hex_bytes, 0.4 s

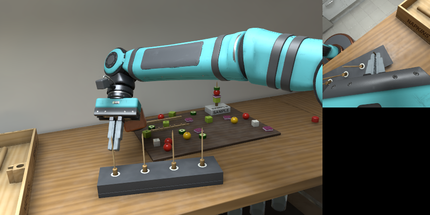R -133 309 632, -9 77 -63, -99 0 14, 3. Base. Camera 419, -2 32 95, 100 5 0

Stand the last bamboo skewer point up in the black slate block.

8058037FF800808800DA9800800800
